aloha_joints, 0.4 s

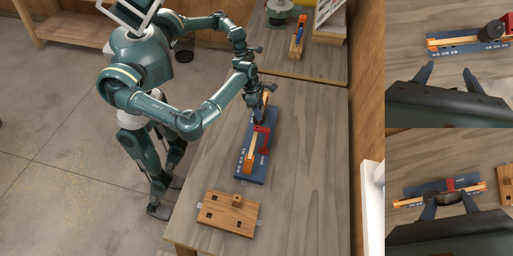R joints 88 18 -79 87 -112 92 66, 551 -35 269, 36 1 -93, 1 -100 -1, 55. L joints 66 54 -58 122 -111 91 41, 455 196 240, 35 -13 -93, -34 -94 1, 72. Torso joints 483. Base. Camera 592 -898 1128, -24 61 -75, 94 33 -4
[1.147, 0.940, -1.014, 2.121, -1.929, 1.581, 0.714, 0.65, 1.532, 0.311, -1.375, 1.519, -1.955, 1.603, 1.151, 0.50, 0.483, 0.000, 0.000, 0.000]

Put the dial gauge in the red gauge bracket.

[1.146, 0.941, -1.014, 2.121, -1.929, 1.581, 0.714, 0.65, 1.518, 0.332, -1.380, 1.551, -1.963, 1.594, 1.155, 0.41, 0.483, 0.000, 0.000, 0.000]
